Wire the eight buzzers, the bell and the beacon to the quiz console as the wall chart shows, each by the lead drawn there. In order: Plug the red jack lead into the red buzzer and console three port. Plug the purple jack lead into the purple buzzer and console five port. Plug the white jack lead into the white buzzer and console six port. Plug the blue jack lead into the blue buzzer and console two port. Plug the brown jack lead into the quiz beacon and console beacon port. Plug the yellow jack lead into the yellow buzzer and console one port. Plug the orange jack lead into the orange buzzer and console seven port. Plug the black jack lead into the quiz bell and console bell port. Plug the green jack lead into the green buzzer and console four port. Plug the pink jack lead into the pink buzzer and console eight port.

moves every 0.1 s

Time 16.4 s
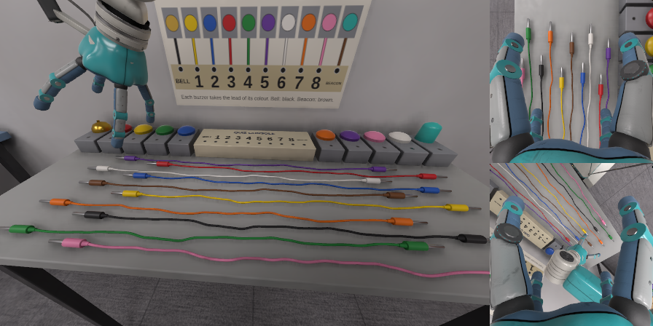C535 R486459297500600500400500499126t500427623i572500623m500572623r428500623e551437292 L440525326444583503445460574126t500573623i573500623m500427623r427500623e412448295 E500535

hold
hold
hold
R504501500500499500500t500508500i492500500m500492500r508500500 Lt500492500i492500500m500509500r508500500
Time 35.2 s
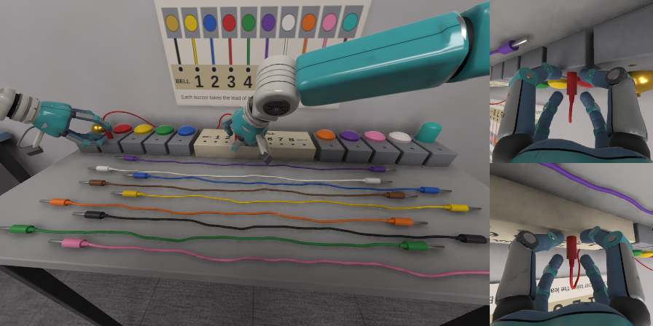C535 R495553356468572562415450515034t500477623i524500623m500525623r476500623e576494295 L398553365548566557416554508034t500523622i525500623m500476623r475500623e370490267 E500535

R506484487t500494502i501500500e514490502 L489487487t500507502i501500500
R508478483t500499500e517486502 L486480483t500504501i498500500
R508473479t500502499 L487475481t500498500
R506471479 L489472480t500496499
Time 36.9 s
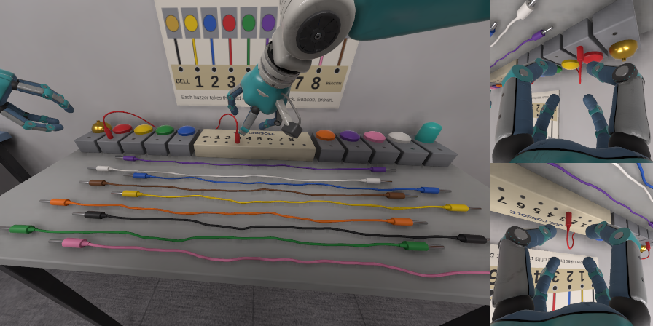C535 R502534342470578556410457512058t500464623i535500623m500535624r465500623e588480297 L392535351545573551412546511059t500537623i535500623m500465623r464500623e360473254 E500535

R515499499492490488500t500473500i528500500m500528500r472500500e502478502 L504499500494509514500t500527500i528500500m500472500r472500500e507487516
R515500499491490487500t500479500i523500500m500523500r477500500 L505499500493509515500t500521500i522500500m500478500r478500500
R515499499490490487500m500514499 L505499500493509515500
R517500498490490487500 L505500500493510515500
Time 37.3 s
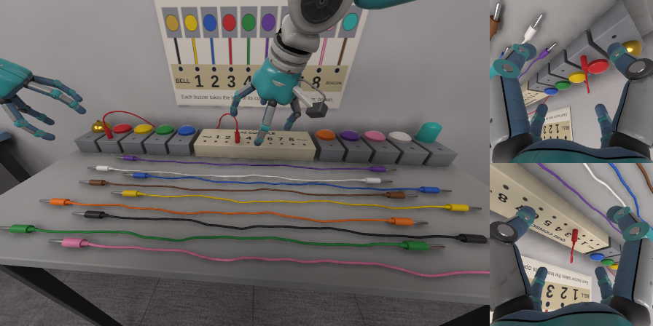C535 R509535341479589541403476502107t500440624i561500624m500560624r440500624e588472298 L393535351533586538406528520108t500561624i560500624m500440624r440500624e363468261 E500535

R521499499491489487500 L507499500494510515500
R525500498491489487500 L509499500494510516500
R531500498491489487500m500501500 L510499499493510516500m500499500
R536499498491489487500 L511499500493510515500
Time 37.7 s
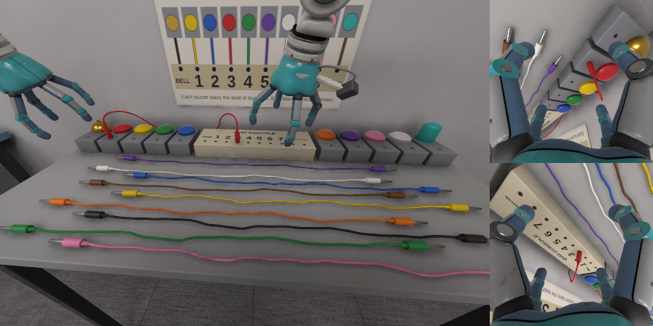C535 R521535341492596526401495488109t500439623i562500624m500561623r438500624e589468297 L397536351517595525406508532110t500562623i561500623m500439623r439500623e369466269 E500535

R539499498491490487500 L512499500494509515500
R538499497491490487500 L512499499494509515500
R538499497490489487500 L513498499493510515500
R539500498490489487500 L513499500493510515500
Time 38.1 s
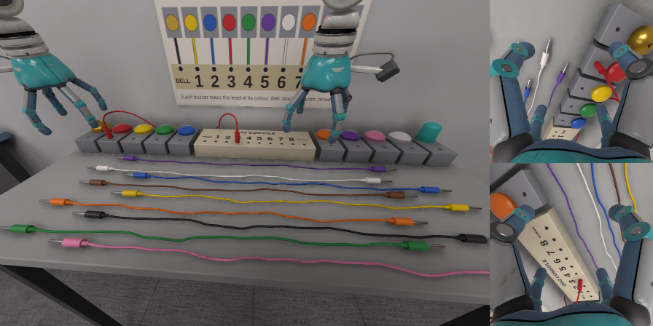C535 R539536340508599512405511472110t500439623i562500624m500562623r438500624e594465296 L402536351498599514411492546110t500562623i561500623m500438623r439500623e376465277 E500535

R539500498491490487500e505492498 L512499500494510515500e523494519
R538500497491490487500 L512499500494510515500
R539499497491489486500 L513499499493510515500
R539500497491489486500 L513500499493509515500
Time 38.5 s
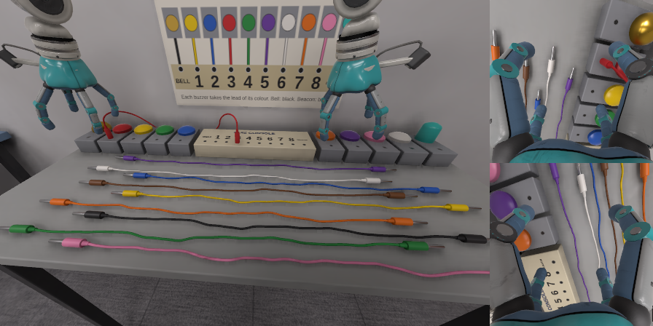C535 R556536339526596502414524455110t500439623i562500624m500562623r438500624e596463295 L407537350477597506423478559110t500562623i561500623m500438623r439500623e386463285 E500535

R539500498491490487500 L512499500494509516500
R539500497491490487500 L512500499494510516500
R538500497491490487500 L512499499494510515500
R537500497491489487500 L513500499493510515500
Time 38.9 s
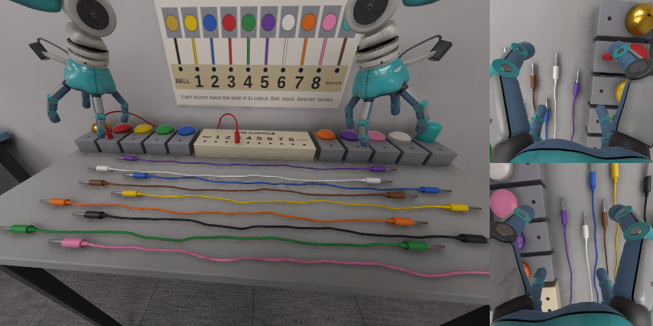C535 R573537338545589495428533438110t500439623i562500624m500562623r438500624e598463294 L411537350456590502438468572110t500562623i561500623m500438623r439500623e396463292 E500535

R534502498491489487500e499500501 L511501500493509515500
R528504498492490487500e495501502 L509503499494509515500
R520506498492490486500 L507506499494510515500
R513508498491490487500 L505508499494510515500
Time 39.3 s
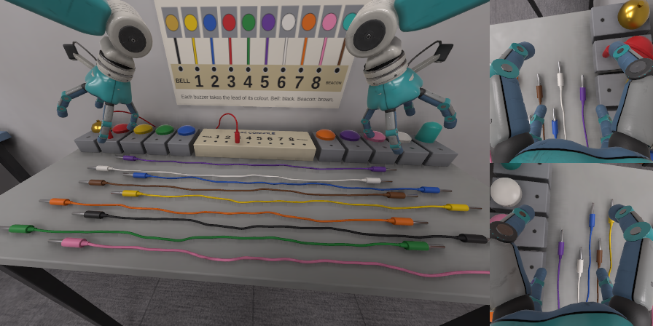C535 R585539338563577492446536424110t500439623i562500624m500562623r438500624e597464295 L415539351437578501457465583110t500562623i561500623m500438623r439500623e408466296 E500535

R510510498492491488500 L504510499494509513500
R508511499494492490500 L503511499495507511500
R506509499496495494500 L502509499497504507500
R505506499498497497500 L502506498499502503500
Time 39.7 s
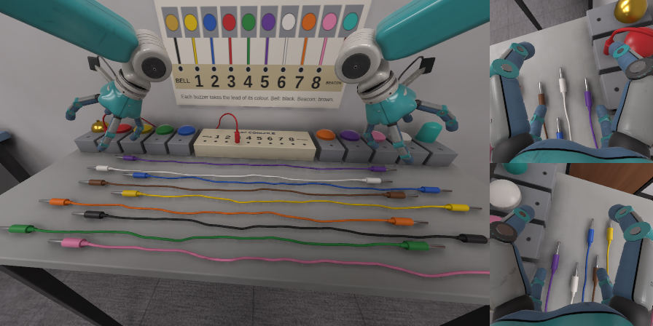C535 R588543338572569493458535416110t500439623i562500624m500562623r438500624e592468296 L415543350427569502469465589110t500562623i561500623m500438623r439500623e416471298 E500535

L501502499500501501500
R500500498
R500499499
L500498499
hold
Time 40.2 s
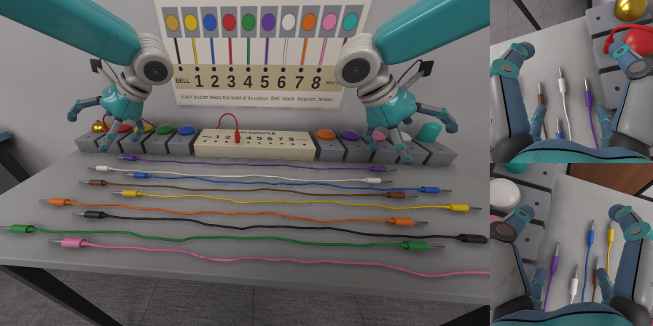C535 R589544337573568493459535416110t500439623i562500624m500562623r438500624e592469296 L416544350427568502470465589110t500562623i561500623m500438623r439500623e417472298 E500535

hold
R500501498 L498502499500503500500
R500506498 L497506499500506500500
R500513498500499500500 L496512499500506500500
